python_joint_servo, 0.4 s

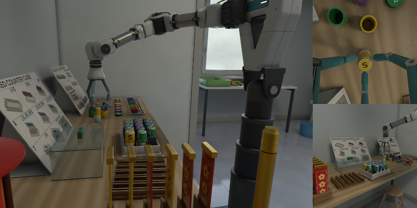R joints 89 51 -112 80 93 -66 -103, 627 -416 78, 0 1 -100, -66 75 0, 41, tips 0 -27 200, 23 13 199, -23 13 199. Torso joints 404. Base. Camera 618 742 349, -25 -95 -21, -97 25 2
arm.servo_j([1.554, 0.888, -1.962, 1.393, 1.626, -1.156, -1.794])
arm.gripper.move(0.041)
arm.move_thumb(0.000, -0.027, 0.200)
arm.move_index(0.023, 0.013, 0.199)
arm.move_middle(-0.023, 0.013, 0.199)
torso.move(0.404)
base.move(0.000, 0.000, 0.000)

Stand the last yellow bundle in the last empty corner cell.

arm.servo_j([1.543, 0.885, -1.961, 1.387, 1.620, -1.145, -1.793])
arm.gripper.move(0.039)
arm.move_thumb(0.000, -0.024, 0.200)
arm.move_index(0.021, 0.012, 0.199)
arm.move_middle(-0.021, 0.012, 0.199)
